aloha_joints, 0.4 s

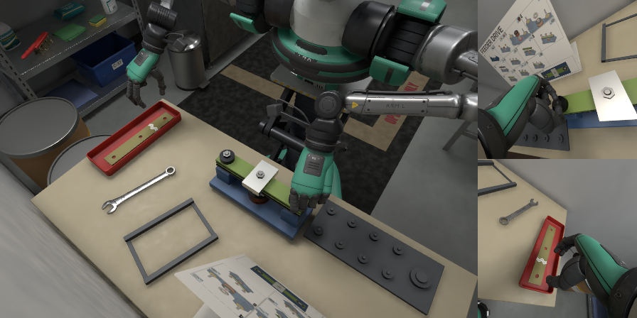R joints 114 102 -103 140 -118 70 -127, 401 -338 953, -1 1 -100, 98 -20 -1, 54, tips 15 12 125, 24 81 125, 7 81 125, -10 40 66, -22 39 60. L joints 129 57 -120 134 62 -79 98, 445 178 953, -1 1 -100, -95 -31 1, 5, tips 18 -32 107, 18 -60 108, 6 -43 71, -10 -40 63, -21 -39 57. Torso joints 225. Base. Camera 772 282 1542, -46 -38 -80, -60 80 -3
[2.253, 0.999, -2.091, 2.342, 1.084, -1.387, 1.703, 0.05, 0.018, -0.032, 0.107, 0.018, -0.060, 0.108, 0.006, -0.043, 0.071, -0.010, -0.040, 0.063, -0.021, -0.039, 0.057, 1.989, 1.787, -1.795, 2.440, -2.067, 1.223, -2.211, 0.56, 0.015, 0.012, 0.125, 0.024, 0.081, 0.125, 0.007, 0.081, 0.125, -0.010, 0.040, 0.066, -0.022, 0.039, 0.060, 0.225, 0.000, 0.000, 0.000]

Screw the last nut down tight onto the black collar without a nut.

[2.264, 1.267, -2.123, 2.290, 1.322, -0.897, 0.597, 0.00, 0.020, -0.046, 0.099, 0.020, -0.046, 0.101, 0.006, -0.044, 0.066, -0.010, -0.040, 0.059, -0.020, -0.041, 0.054, 1.990, 1.788, -1.795, 2.439, -2.066, 1.223, -2.212, 0.56, 0.015, 0.013, 0.125, 0.023, 0.081, 0.125, 0.007, 0.081, 0.125, -0.010, 0.040, 0.065, -0.021, 0.039, 0.059, 0.225, 0.000, 0.000, 0.000]
